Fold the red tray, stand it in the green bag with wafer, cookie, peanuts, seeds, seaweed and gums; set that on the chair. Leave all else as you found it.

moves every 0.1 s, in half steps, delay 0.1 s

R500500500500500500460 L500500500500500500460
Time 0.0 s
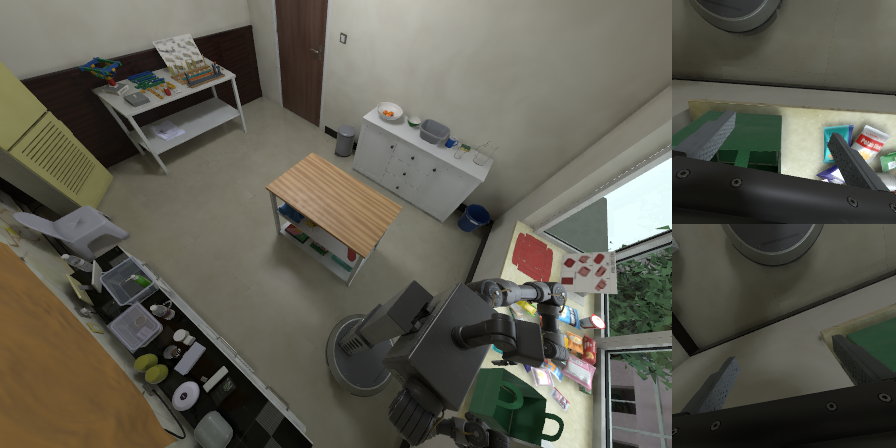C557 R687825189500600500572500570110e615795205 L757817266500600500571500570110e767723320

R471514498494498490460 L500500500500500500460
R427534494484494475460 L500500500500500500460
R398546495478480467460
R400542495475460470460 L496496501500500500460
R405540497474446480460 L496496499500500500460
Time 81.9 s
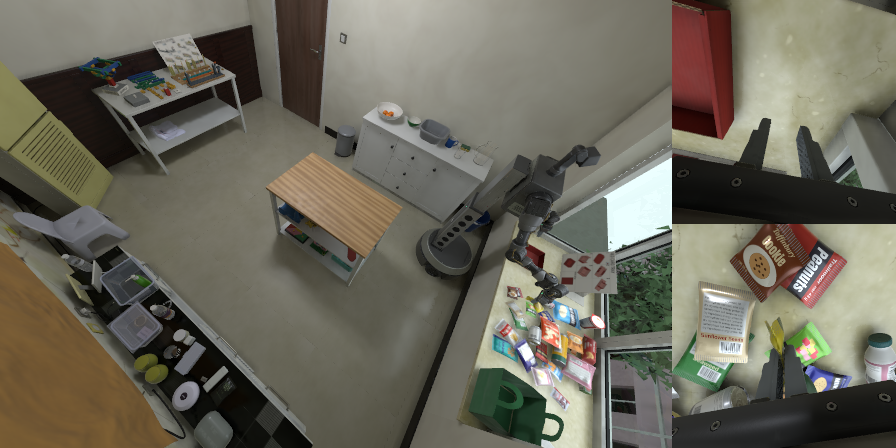C557 R903870351505600493577501564004e858819419 L989866493523595480559503581032e921827553

R568468622478488473500
R569482627488488476500
R570496629497488482500
R567502626502488486500
R566500628503488488500e482508551
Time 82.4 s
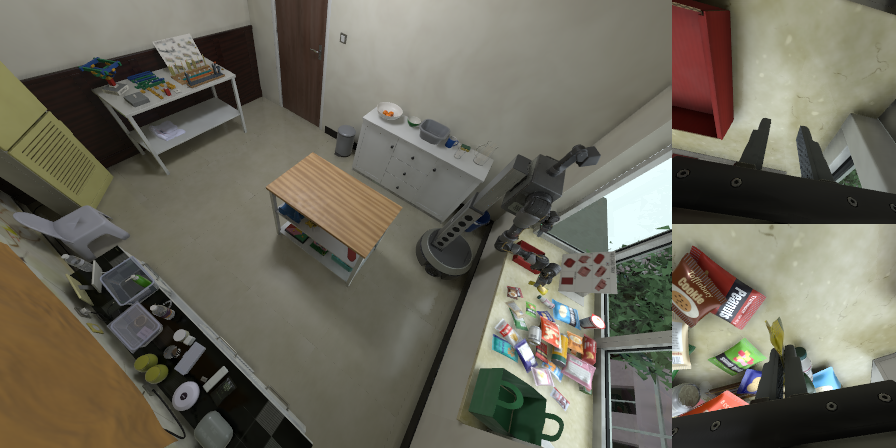C557 R921865382525595482570495571004e852826442 L989866493523595480559503581032e921827553

R567498633505488489500e483506541
R564498630505488489500e489504532
R568500631508486488500e498500529
R568498629507486489500e503500518
R562502627507488491500e512498510
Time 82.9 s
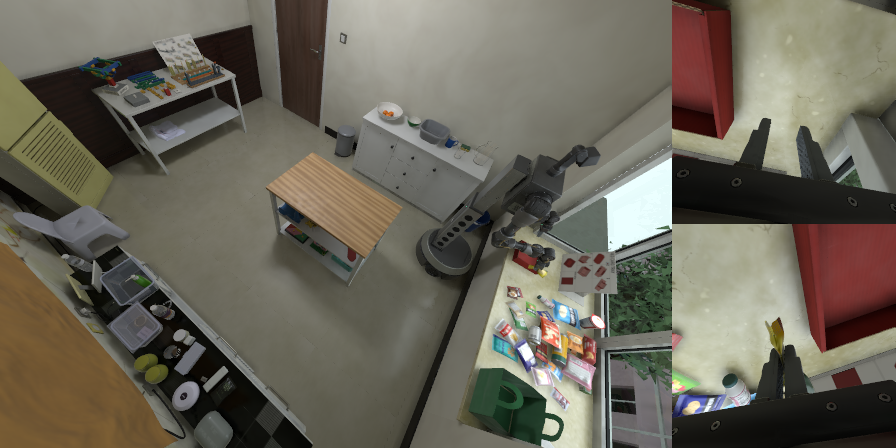C557 R940865419537592490560485579004e848827451 L989866493523595480559503581032e921827553

R561516627508490500500e529496506
R550538611508490510500
R529582574507494527500
R507616533506498539500
R496602507504500530500
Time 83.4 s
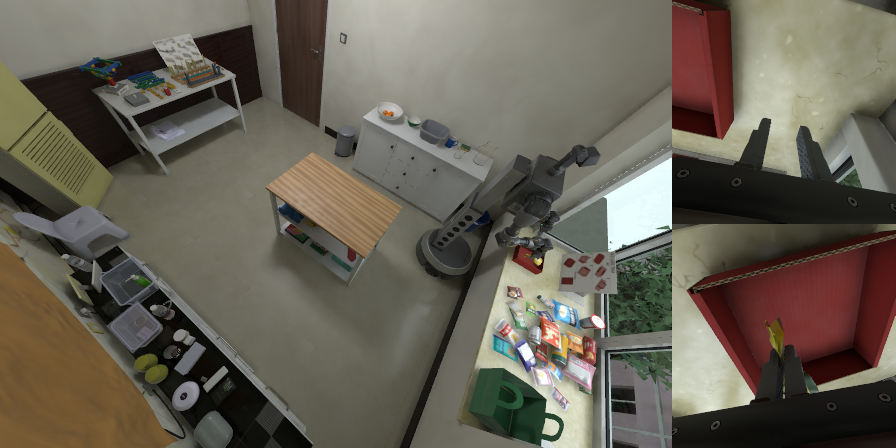C557 R950877442527596497557487581004e857826451 L989866493523595480559503581032e921827553

R496564501503500513540
R496528499499500502540
R499506498498500499540
R501500498500500500540
R500500500500500500530
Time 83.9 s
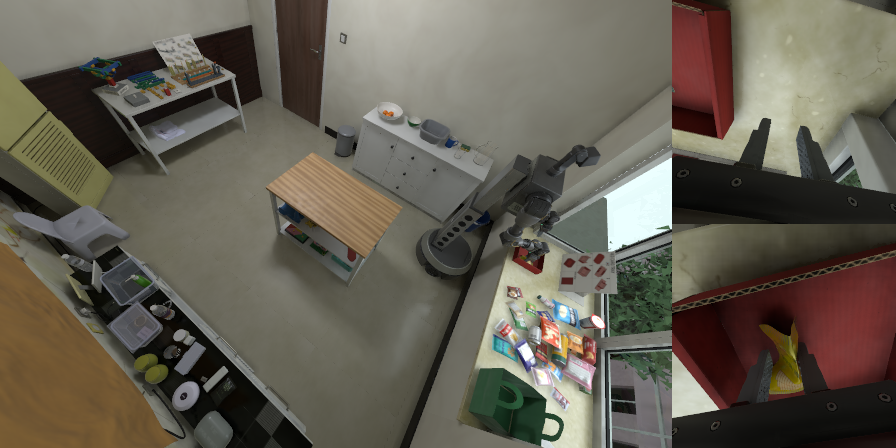C557 R950889442517599498558491581044e864823451 L989866493523595480559503581032e921827553

hold
hold
hold
hold
hold
hold
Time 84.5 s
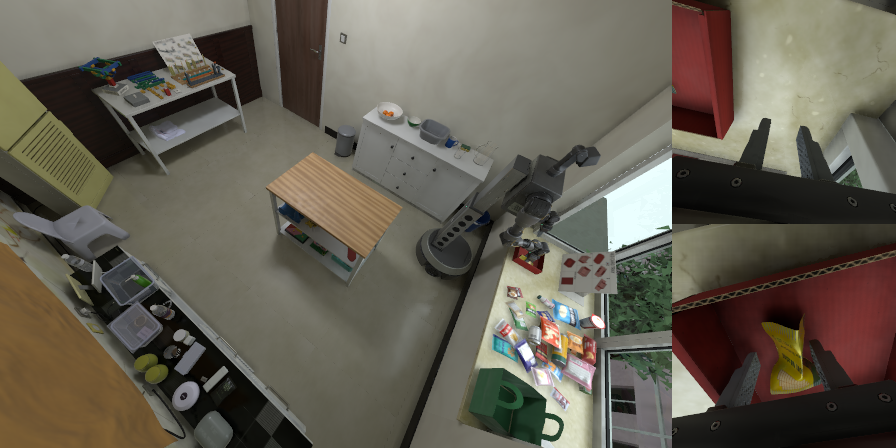C557 R950889442517599498558492581060e864824451 L989866493523595480559503581032e921827553

R500484500
R501464498501500496500
R503422497499500481500
R501388490497502466500
R474398460497518466500
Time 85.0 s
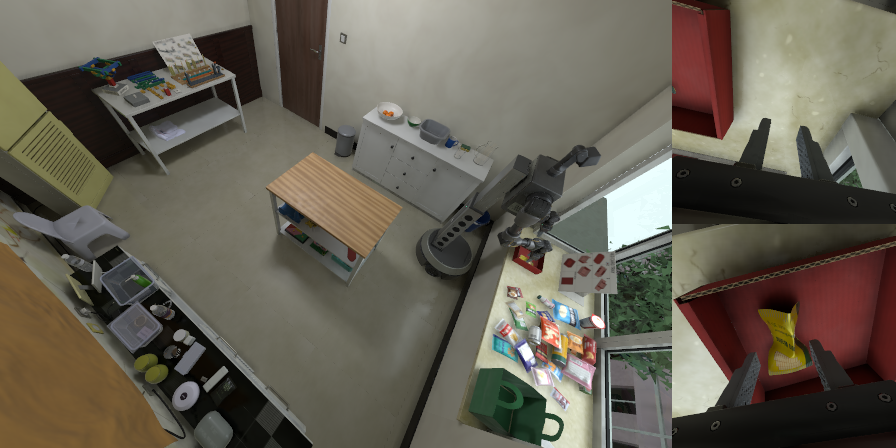C557 R950875441529596497557485581060e857825452 L989866493523595480559503581032e921827553

R444428424501536475530
R423468402503548490500
R414490391506554500500
R409502386507558504500
R407502387509558507500
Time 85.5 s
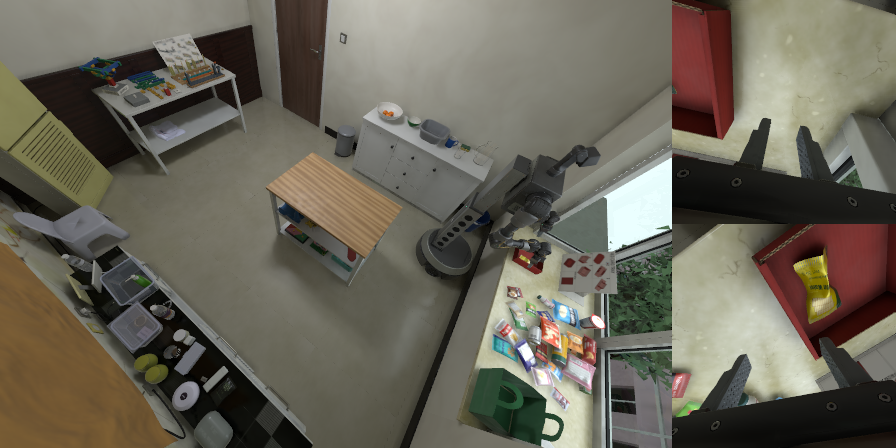C557 R932865418534593486583477552090e840828449 L989866493523595480559503581032e921827553

R407502387509558507500
R407502387509558505500
R407502387507558504500
R408502390507558504500
R408502390511556505500
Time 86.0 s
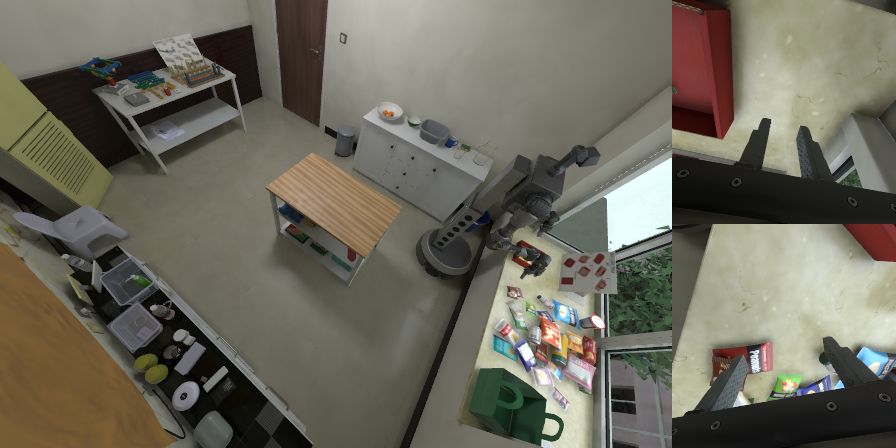C557 R910865392523595480597478508090e835828447 L989866493523595480559503581032e921827553

R409508394515554506500
R412532399520548512500
R423552417523538515500
R450540449518522511500
R481516480507508506500
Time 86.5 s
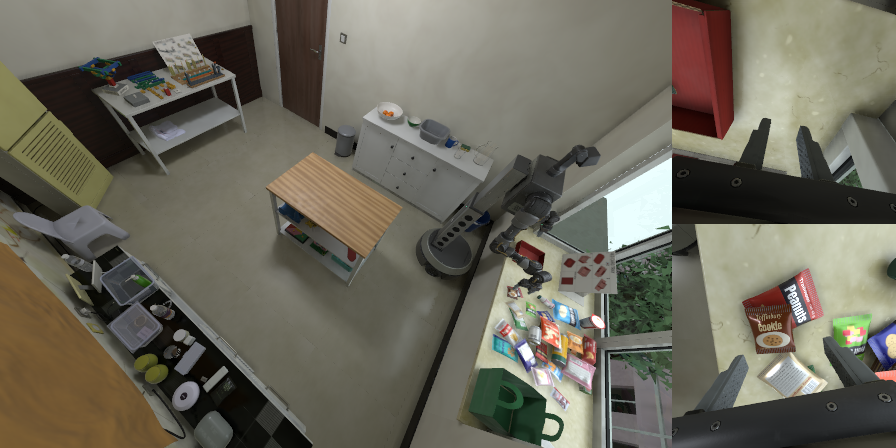C557 R887873367508599490593489464090e843826437 L989866493523595480559503581032e921828553

hold
hold
R494544498511516507500
R491584495522528512500
R493578496518522509500
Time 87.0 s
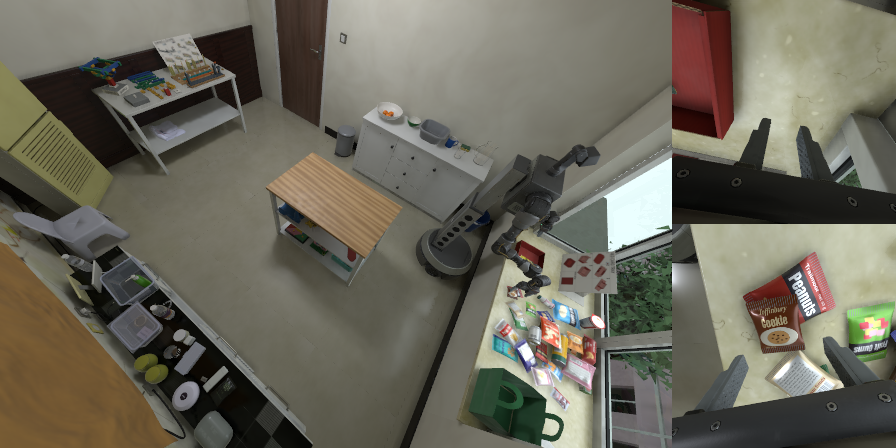C557 R886882367502600497589497454090e846825433 L989866493523595480559503581032e921828553

R498546499
R499526502500502500500
R499518502
R500512500
R500506500500500500460
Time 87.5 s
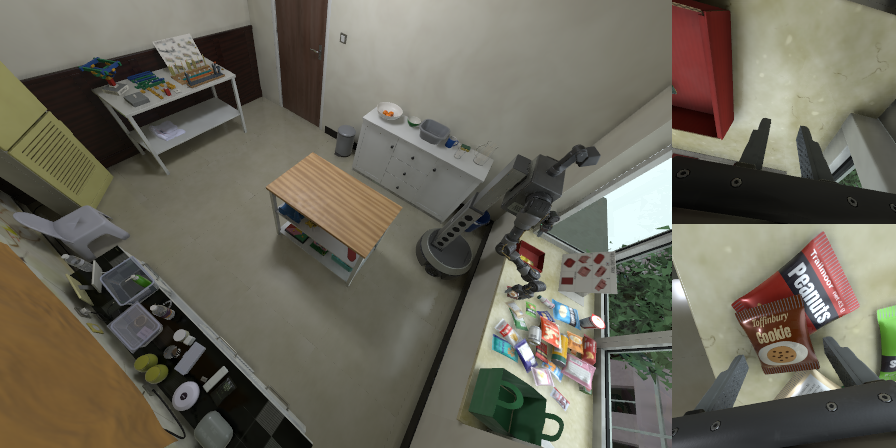C557 R886889367500600500587500451090e850825433 L989866493523595480559503581032e921827553

R500500500500500500460
R500498500500500500460
R500498500500500500460
R500500500500500500460
R500500500500500500490
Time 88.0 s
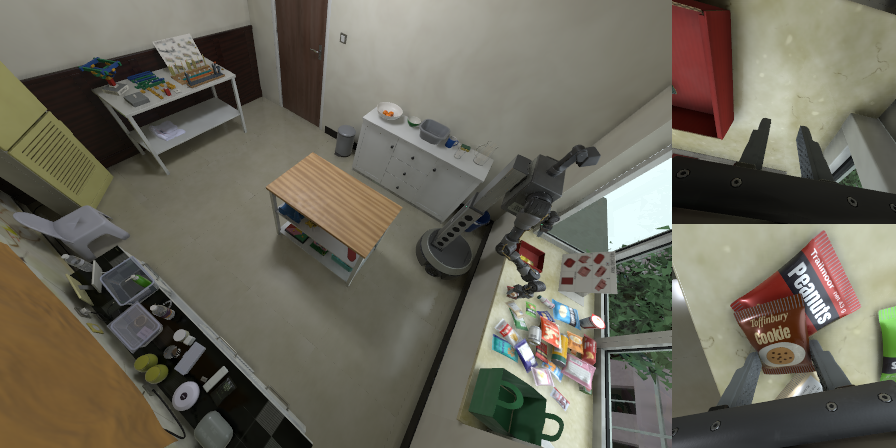C557 R886890367500600500587500451043e851825433 L989866493523595480559503581032e921827553

R500500500500500500490
R500500500500500500490
R500500500500500500490
R500500500500500500490
R500500500500500500490
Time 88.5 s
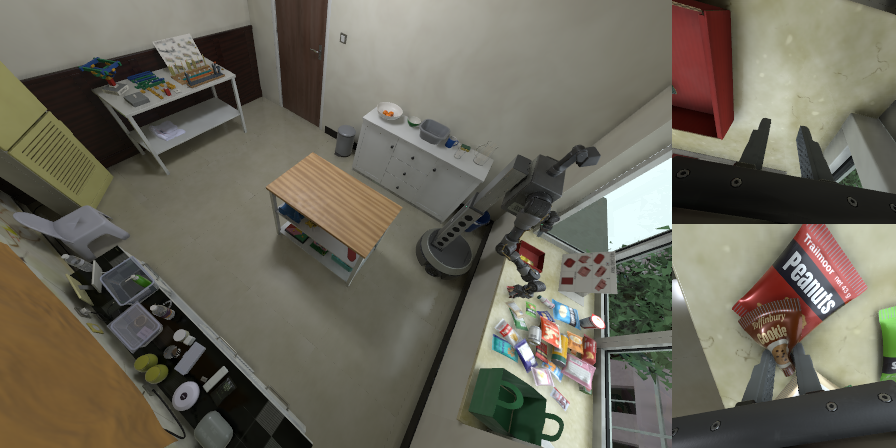C557 R886890367500600500587500451026e851825433 L989866493523595480559503581032e921827553

hold
hold
hold
hold
hold
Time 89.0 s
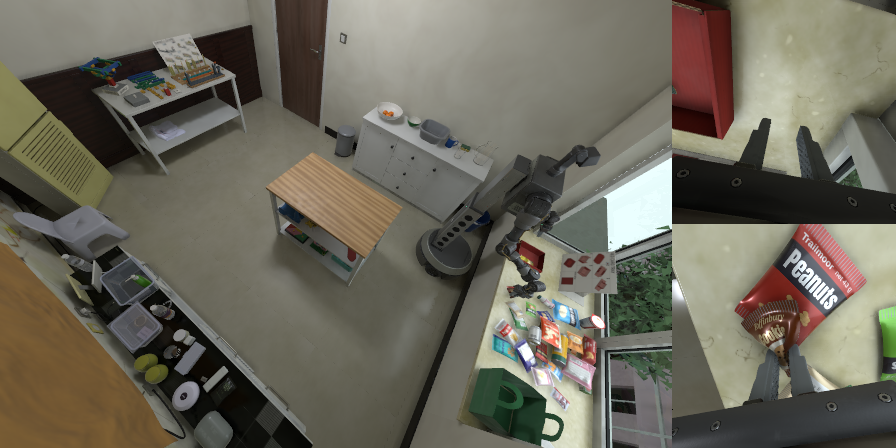C557 R886890367500600500587500451013e851825433 L989866493523595480559503581032e921827553

hold
R500498500500500500497
hold
hold
R500500500500500500497
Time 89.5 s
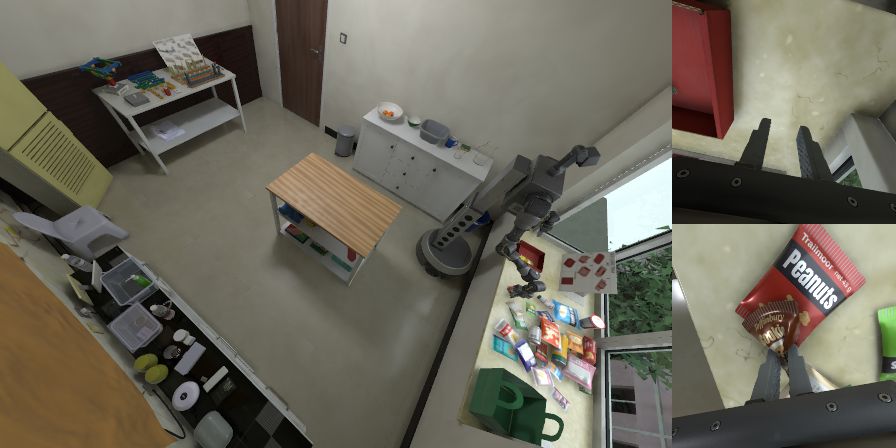C557 R886890367500600500587500451011e850825433 L989866493523595480559503581032e921827553

hold
hold
hold
R500498500
hold
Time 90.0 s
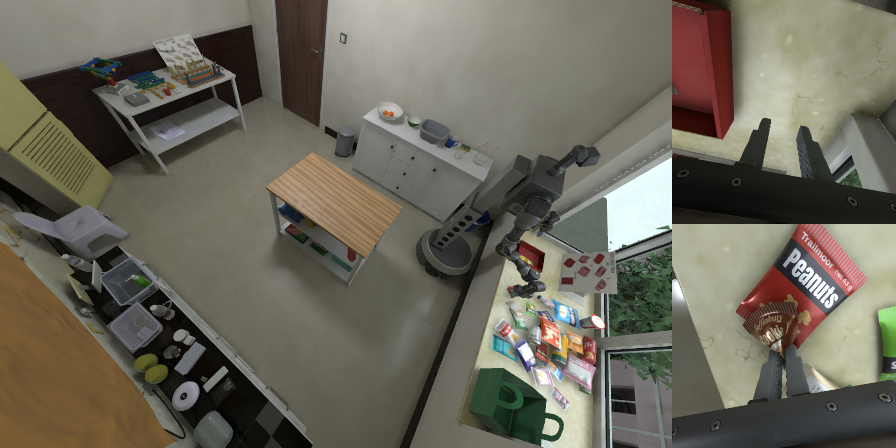C557 R886890367500600500587500451007e850825433 L989866493523595480559503581032e921827553

R500496500
R500496500500500500497
R500488500
R500478500
R501460498495500496500
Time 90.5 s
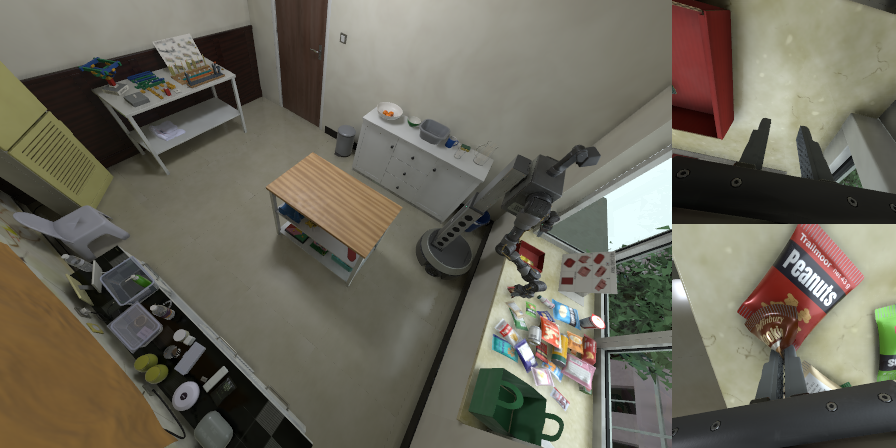C557 R886887366500600500587500451004e849825433 L989866493523595480559503581032e921827553

R501442498488500492500
R502432499484500491507
R503428497482500489500
R503446497488500492500
R501476498495500496507
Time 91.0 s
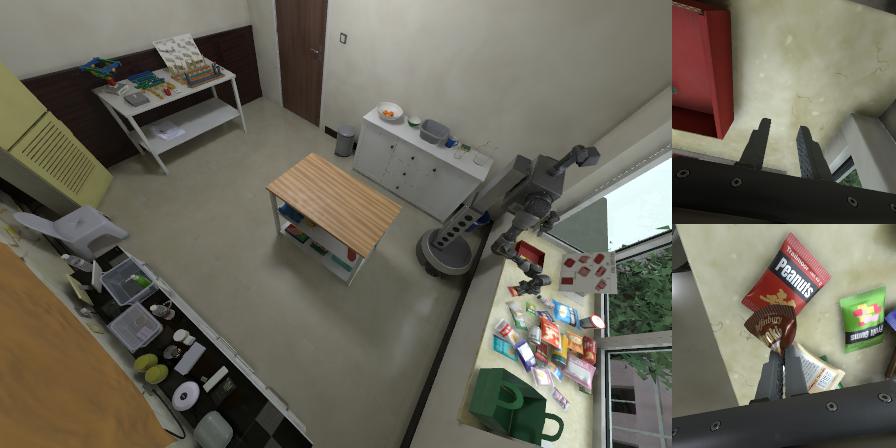C557 R886871366507599488587487451005e841826435 L989866493523595480559503581032e921827553

hold
R500500500
hold
hold
hold
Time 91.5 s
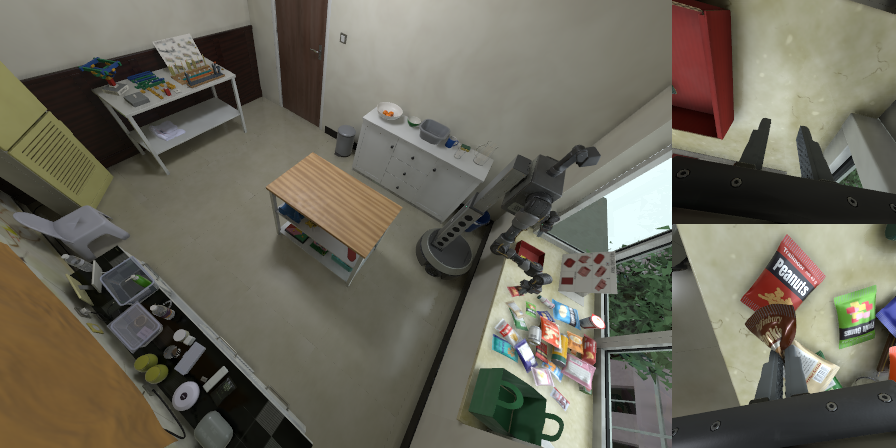C557 R886870366508599487587487452005e841826435 L989866493523595480559503581032e921827553

hold
hold
hold
hold
hold
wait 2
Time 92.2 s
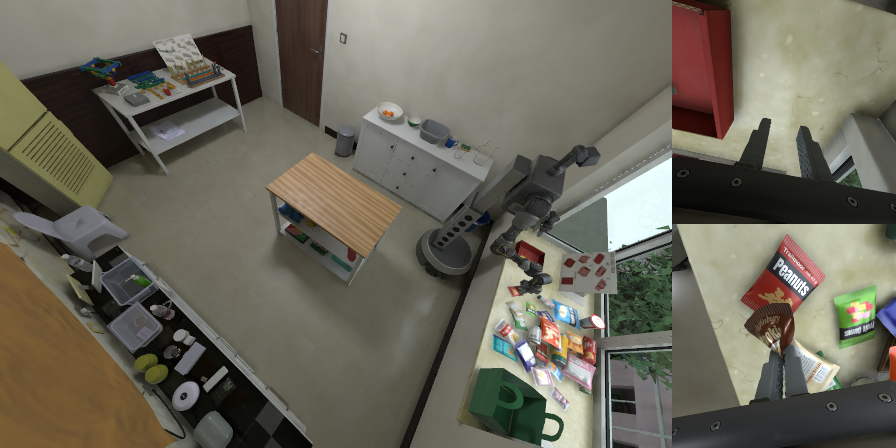C557 R886871366508599487587487452005e841826435 L989866493523595480559503581032e921827553

hold
hold
hold
hold
hold
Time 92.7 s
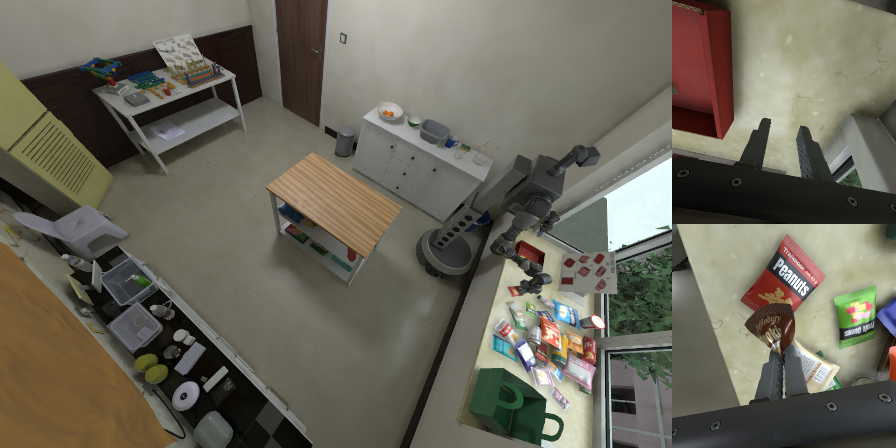C557 R886871366508599487587487452005e841826435 L989866493523595480559503581032e921827553

hold
hold
hold
hold
hold
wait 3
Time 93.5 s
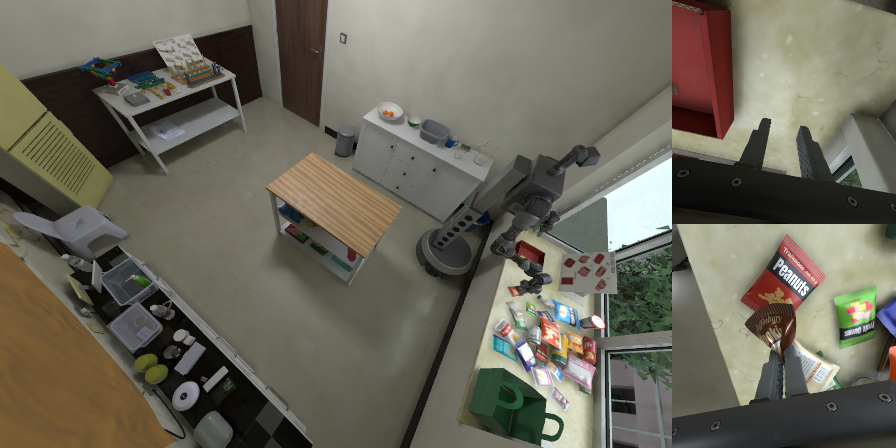C557 R886871366508599487587487452005e841826435 L989866493523595480559503581032e921827553

hold
hold
hold
hold
hold
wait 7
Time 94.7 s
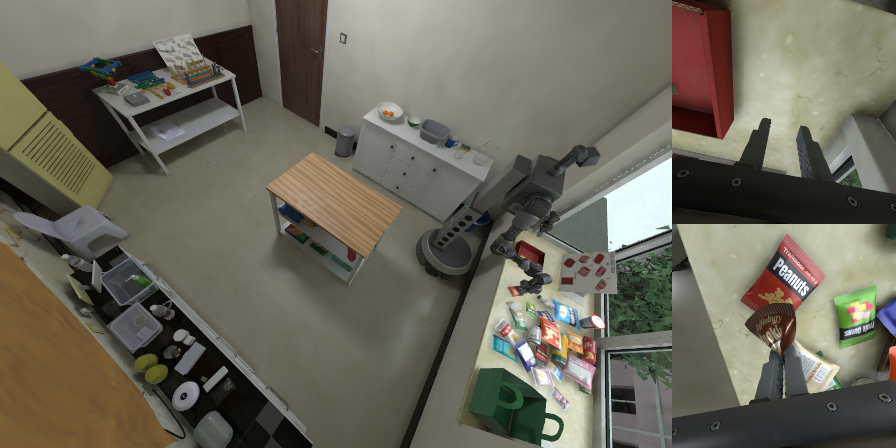C557 R886871366508599487587487452005e841826435 L989866493523595480559503581032e921827553

hold
hold
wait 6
Re504502509
hold
R500500500e508502517
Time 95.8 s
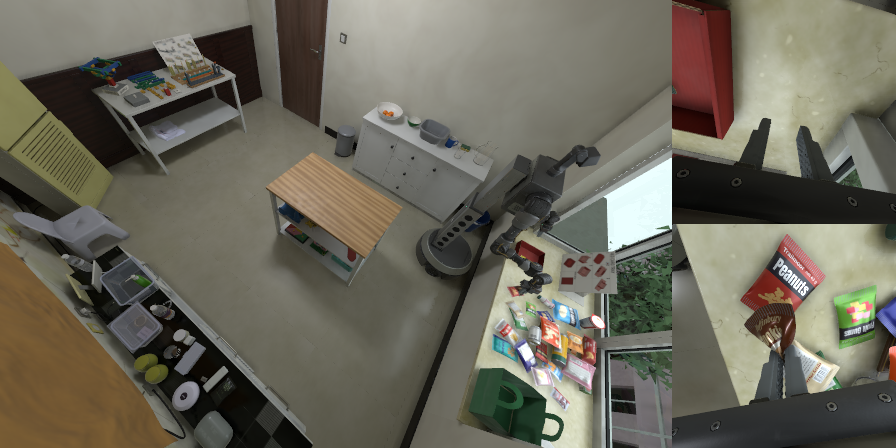C557 R886871365508599487587487452005e841826436 L989866493523595480559503581032e921828553

Re510502517
hold
Re512500510
hold
Re517498507
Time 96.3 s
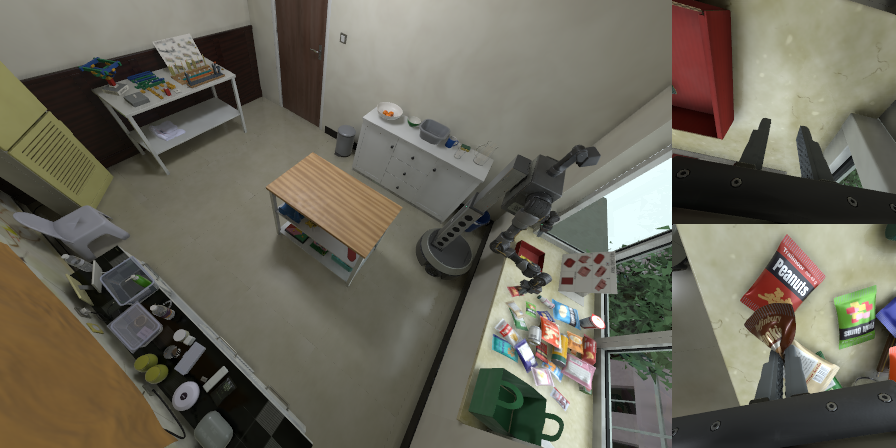C557 R886871365507599487586487451005e843827439 L989866493523595480559503581032e921827553

hold
Re521498500
hold
R511494511499494498500e521498506
R551476541489480493500e516502531
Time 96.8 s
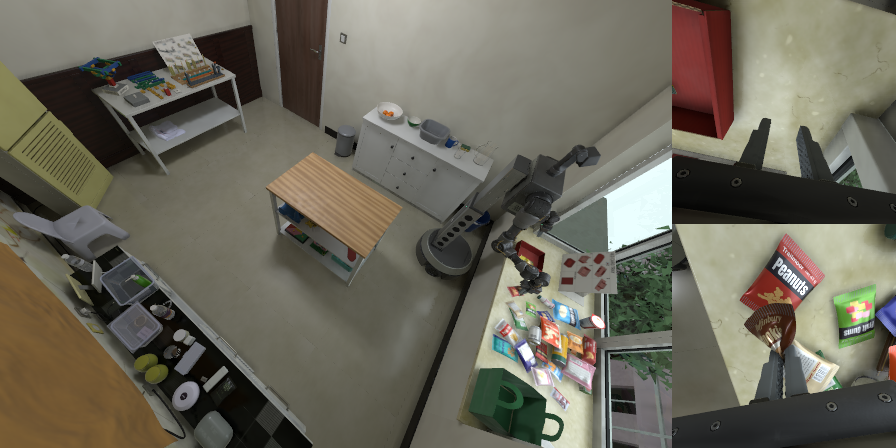C557 R886871366508599487587487452005e848826440 L989866493523595480559503581032e921827553

R588464572482468489500e504506547
R607474592483460487500e489506540
R611490595489458489500
R612500597494458492500
R609502594497460495500
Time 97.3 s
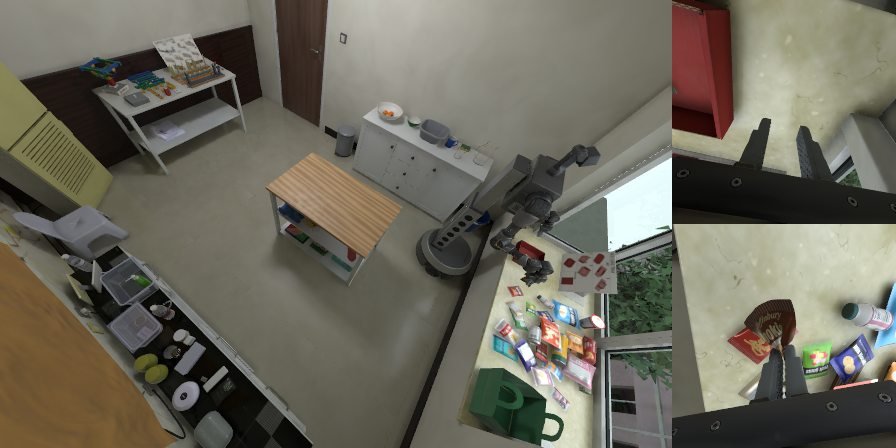C557 R907865383520596479595476478005e846827447 L989866494523595480559503581032e921827553

R610500599499460496500
R610498599497460495500
R610500599497460495500
R610500599497458497500
R608502598499458502500
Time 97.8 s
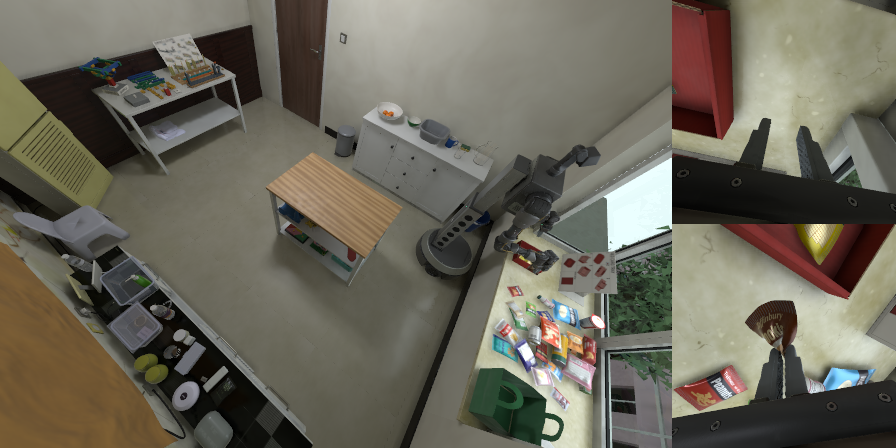C557 R938865410531594486595472517005e853825439 L989866493523595480559503581032e921827553

R605502600502460509500
R605500600503460513500e613464504
R601504599500460515500
R599518594501466519500
R582544581503474519500
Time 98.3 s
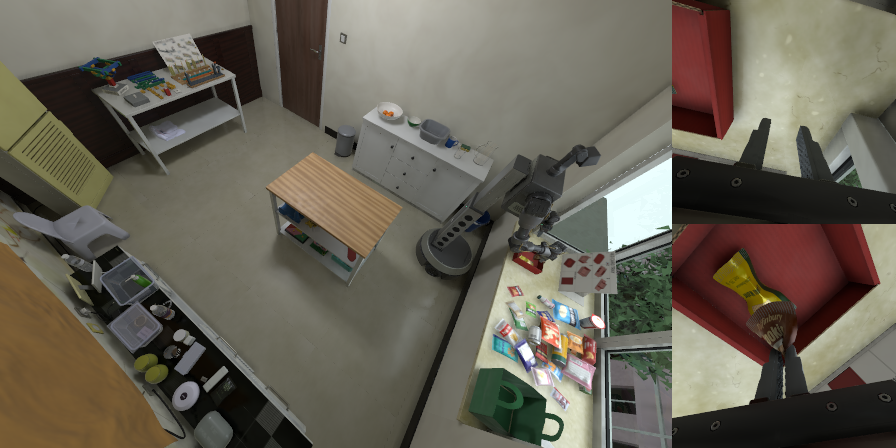C557 R963866433526596496586479547005e875818439 L989866493523595480559503581032e921827553

R551584549e582446489
R519612520
R501598498500500500500
R497558495501500498540
R499524496499500498540
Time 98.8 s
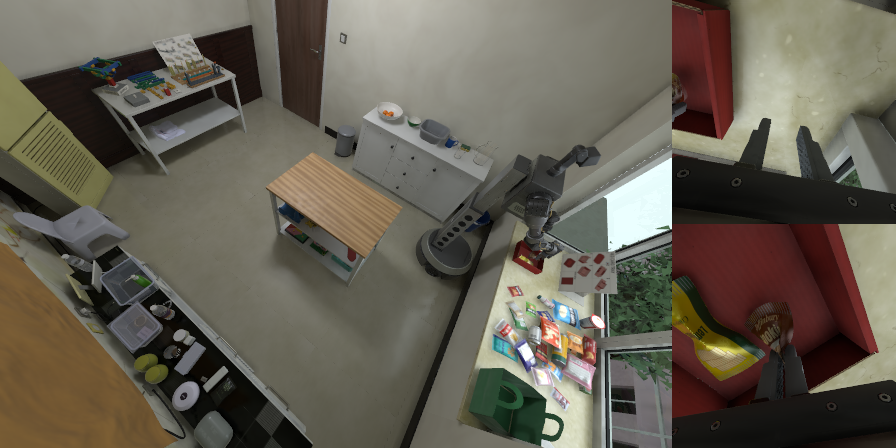C557 R975887445517599499581486556005e895805439 L989866493523595480559503581032e921827553

R498508499500500500540
R498500499500500500538
hold
hold
R501500498
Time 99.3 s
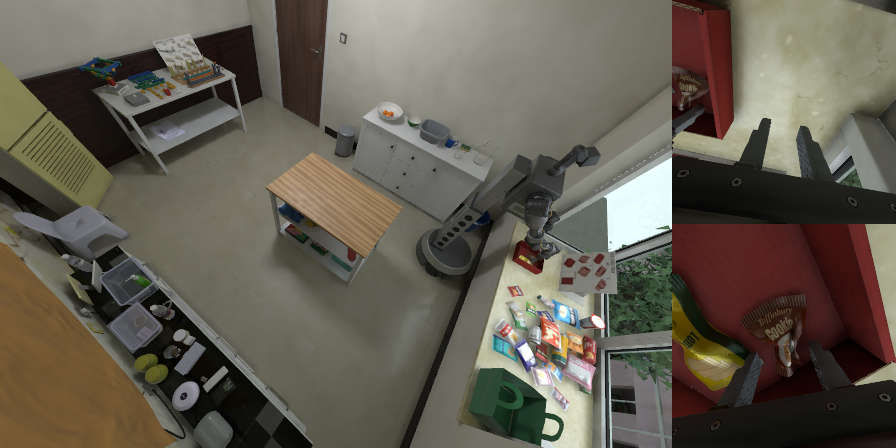C557 R975889445518598499581486557060e895805439 L989866493523595480559503581032e921827553

hold
hold
hold
hold
hold
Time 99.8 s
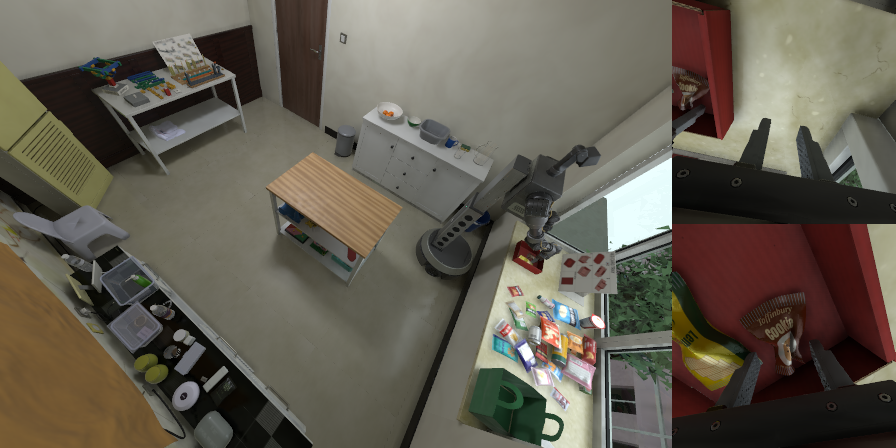C557 R975889444518598499581486557060e895805439 L989866493523595480559503581032e921827553

hold
hold
hold
R500486500
R499464502
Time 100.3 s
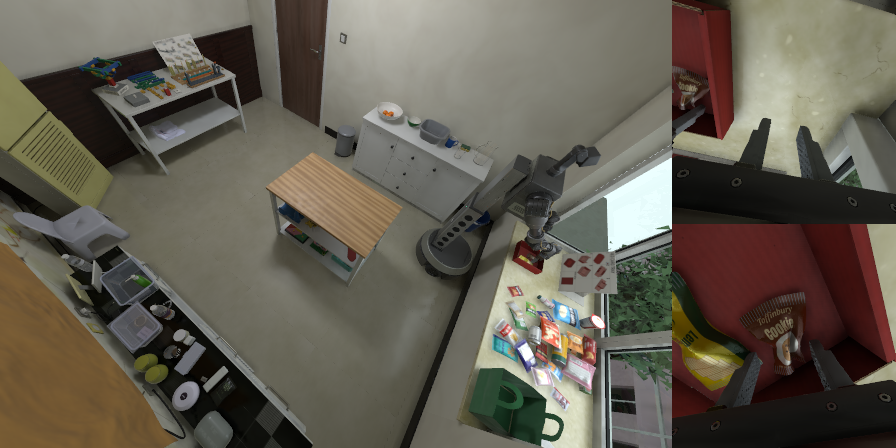C557 R975889445518598499581486557060e895806438 L989866493523595480559503581032e921827553

R498424501501500502500
R491392495499498502500
R465400468497488495500
R435430441495476488540
R412468420492466485500e411550492
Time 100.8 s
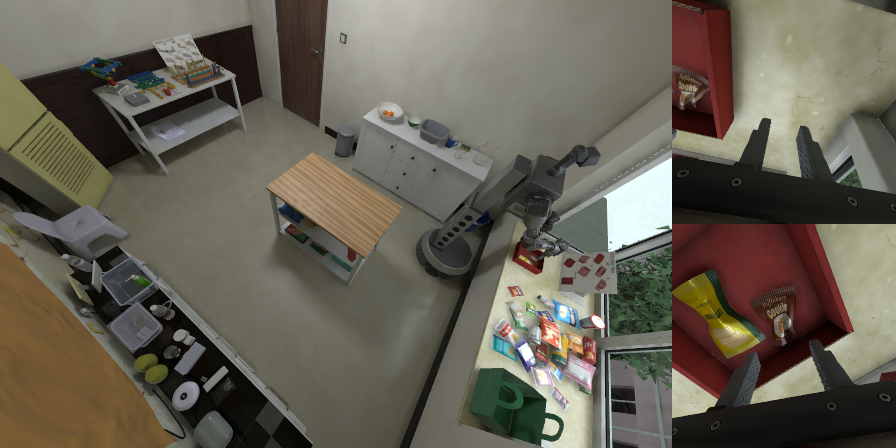C557 R970868441520598499578485561060e883814439 L989866494523595480559503581032e921827553

R402488411487458486500e410544488
R399500408482456489500e417536485
R399502408479454492500e423530502
R399500408479454500500e449526536
R396500409478456506500e477514562
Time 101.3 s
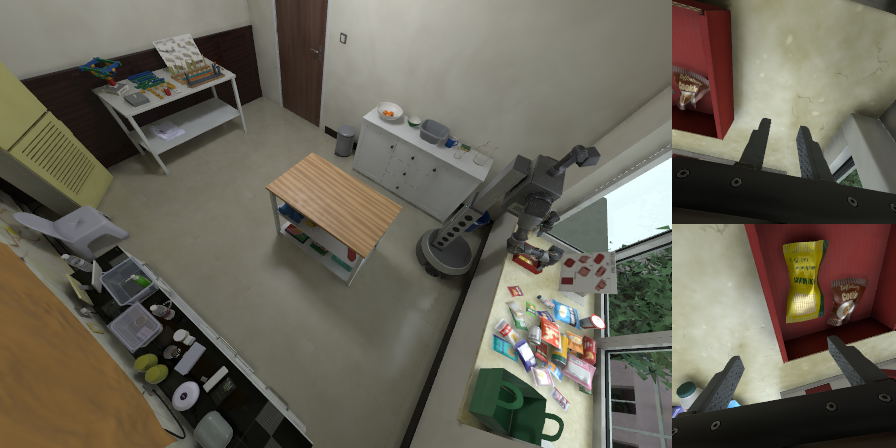C557 R948865420531595496552487584100e866822437 L989866493523595480559503581032e921828553

R396502411478458511500e495508565
R394504411477458514500e497504549
R392502410479456517500e490504530
R394502411478458519500e479506509
R394502411480458519500e477506492
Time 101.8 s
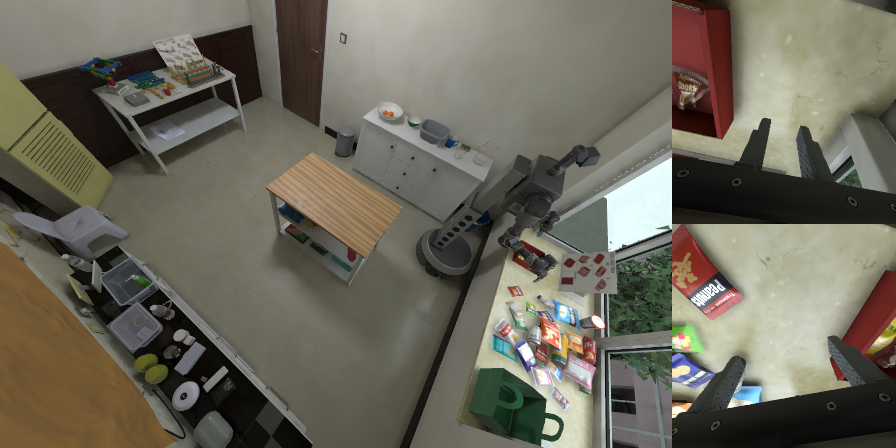C557 R921865397525596489515507599100e862824451 L989866493523595480559503581032e921827553

R393508408483458522500e483504472
R401530417497464524500e481500447
R410550427505472526500e470498427
R442538455505484518500e476500446
R476514483502494507500e489500478
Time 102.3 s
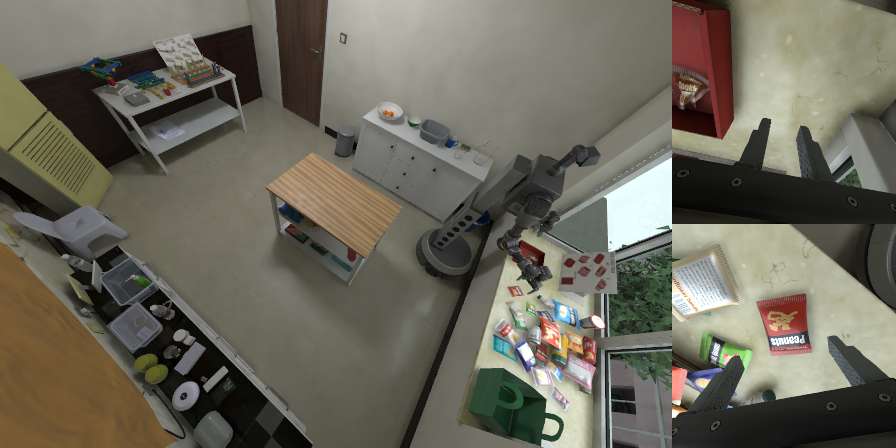C557 R895871376510599489480513597100e857825441 L989866493523595480559503581032e921827553

hold
hold
hold
hold
R501502498
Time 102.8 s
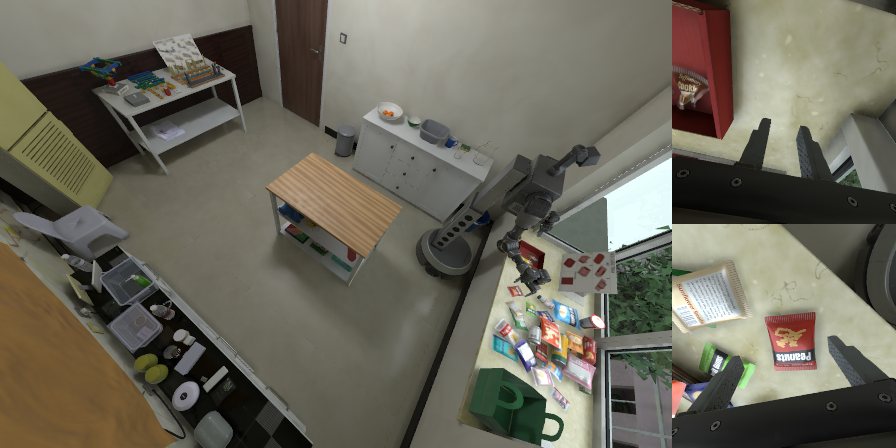C557 R892873374507599490477511597100e856825439 L989866493523595480559503581032e921827553

hold
hold
hold
hold
R513522504505506504500
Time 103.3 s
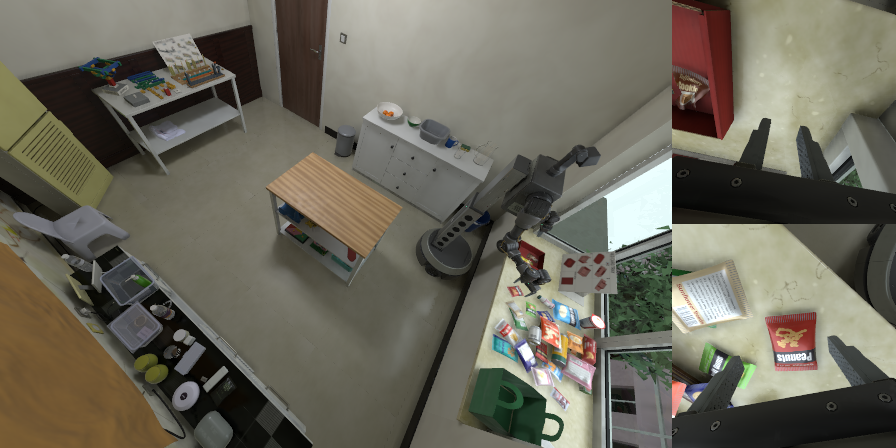C557 R892873373507599490477511597100e856825438 L989866493523595480559503581032e921827553

R527544507512510508500
R531556509514512510500
R529554508514512508500
R517550507
R507542504
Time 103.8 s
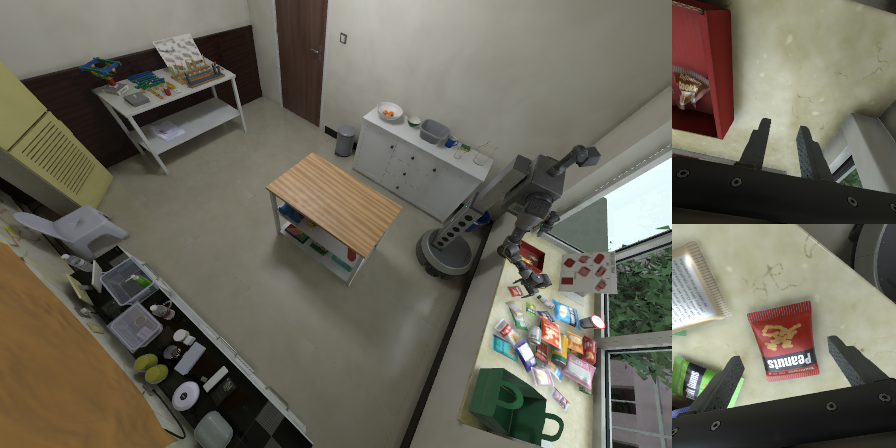C557 R899886375500600500485500599100e850823426 L989866493523595480559503581032e921827553

R499534502500500500500
R500524500
R501512498
R500504500
hold
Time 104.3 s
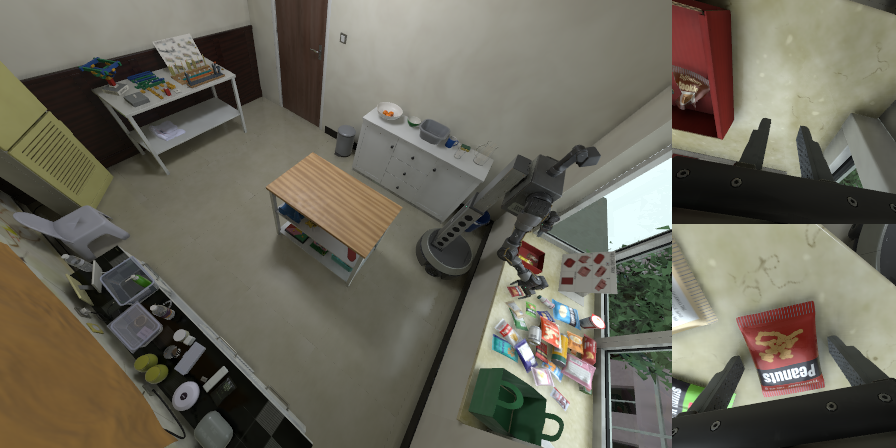C557 R898891375500600500485500599100e847822423 L989866493523595480559503581032e921827553

hold
R500498500500500500460
R500500500500500500460
R500500500500500500460
R500500500500500500460
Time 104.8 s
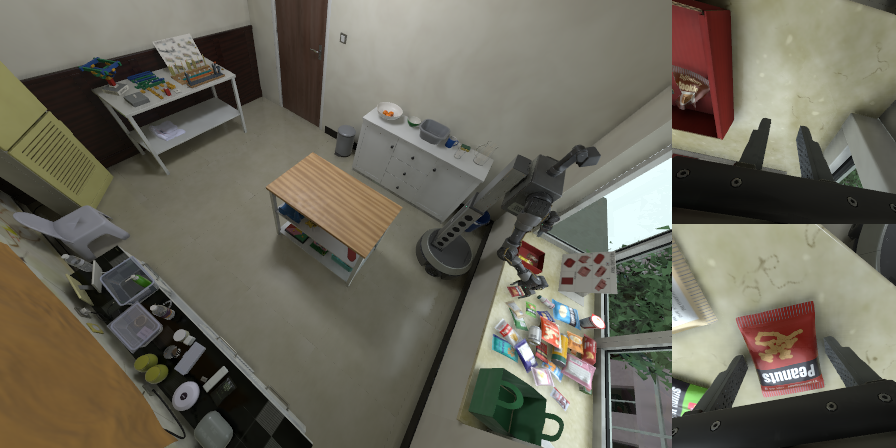C557 R898891375500600500485500599077e847822423 L989866493523595480559503581032e921827553

R500500500500500500460
R500500500500500500490
R500498500500500500490
R500498500500500500490
R500500500500500500490
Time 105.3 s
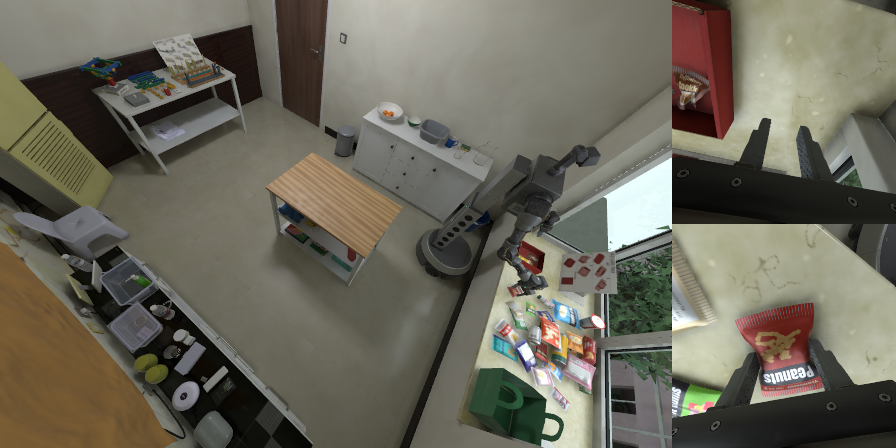C557 R898891375500600500485500599054e847822423 L989866493523595480559503581032e921827553

R500500500500500500490
R500500500500500500490
R500500500500500500490
R500500500500500500490
R500498500500500500490
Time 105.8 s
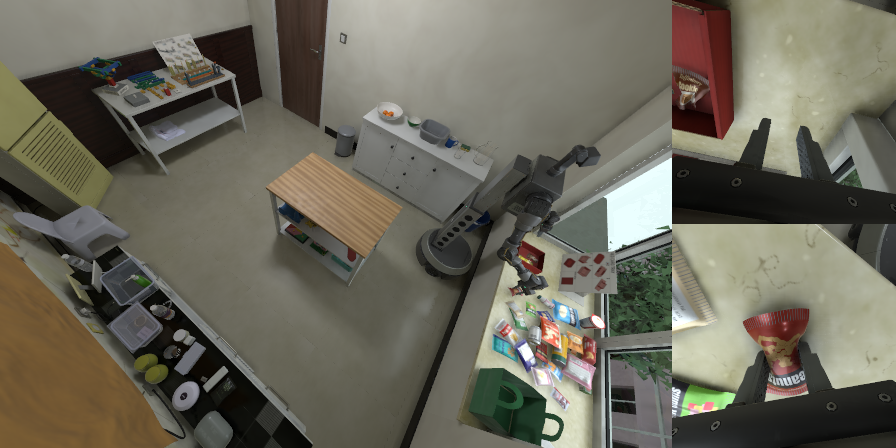C557 R898891375500600500485500599032e847822423 L989866493523595480559503581032e921827553

R500498500500500500490
R500500500500500500490
R500500500500500500490
hold
hold
